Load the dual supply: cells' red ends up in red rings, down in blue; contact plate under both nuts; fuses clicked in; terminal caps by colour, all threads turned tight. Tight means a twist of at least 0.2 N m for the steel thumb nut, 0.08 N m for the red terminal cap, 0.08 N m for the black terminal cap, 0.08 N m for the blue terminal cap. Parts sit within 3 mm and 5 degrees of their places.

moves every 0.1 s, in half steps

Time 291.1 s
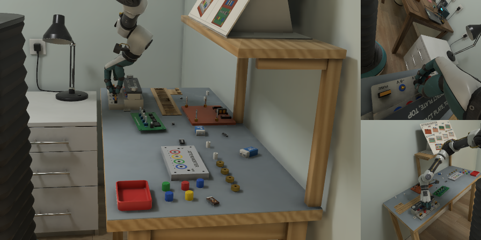C518 R444608666500600499418501557008t514534624i524556625m506557625r490542556l478542551e464511591

R499496499503526492500
R497496500503526492500
R497496500503526492500
R497494500503526492500
R497494500504526493500
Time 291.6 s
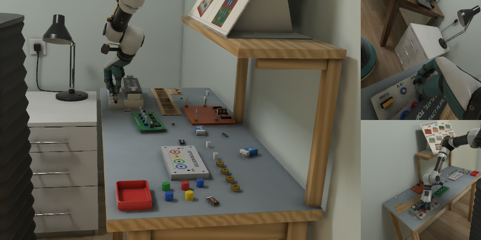C518 R444608665507600501433504574008t514534624i524557625m506558625r490542556l478542551e466504589

R494494500504528493500
R494494500506530492500
R497496500506532492500
R497496500507532493500
R496496501506532492500
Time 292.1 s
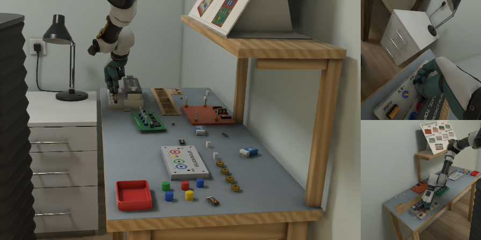C518 R444607665513599503455504589008t514534624i524556625m506558626r490542556l478542551e460513578

R496496501506532492500
R496496501509548495500
R497496500514576497500
R497496500518596499500m500492496r500501500
R499496501520602500500
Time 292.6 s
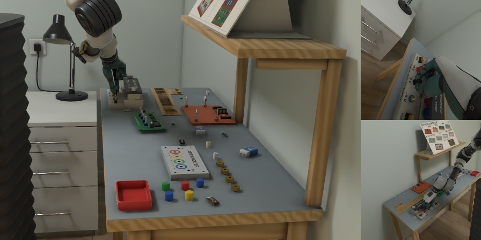C518 R444608665518598503508495600008t514535624i524557625m506559626r490543556l478542551e442534564

R499494501514578500500
R497494500506538500500
hold
hold
Rt501508498
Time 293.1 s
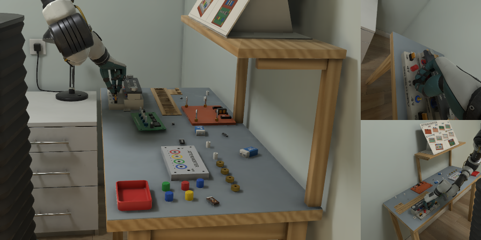C518 R444608665518598503542489590008t515535624i524557625m507559626r490543556l478542551e428545563

R497494500499496499500t501504499i499497499m499496498
R499494501497486497500t500499500i500501500m500501500
R499496501490450498500t500498500i500502500m500502500
R500496500483412497500t500496500i500504500m500504500
R500496500480402497500t500496500i500504500m500504500
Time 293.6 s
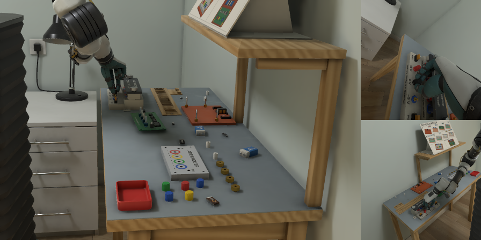C518 R444607665519598503510495599013t514532624i524560626m506562626r490543556l478542551e441535564

R499498501482410498500t500498500
R497498503484420498500
R497496503487434498500i500502500r500499502l500499501
R497496503490442498500m500500499r500498503l500498504
R499498501490446498500i499501500r501497505l501497504
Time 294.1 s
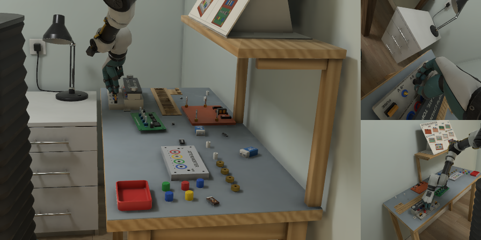C518 R444607665519598503450507586019t514530624i524564626m506565626r490542557l478541551e461513579

R500498500487446498500r500499506l501499505
R500498500487446498500t500499500r500500504
R499496501487444498500r500500504l500500503
R496496501489444500500m500499500r500500502
R494496500489442500500r500500502l500500502
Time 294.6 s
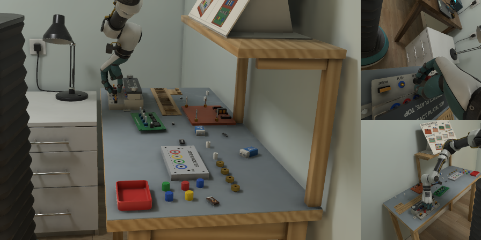C518 R445607665519598503413516547020t514529624i523564626m506564625r490540565l478539558e463512588

R494498500487434498500
R494498500486426497500l501500501
R496498501483420497500
R497498500483414497500
R499498501482412495500
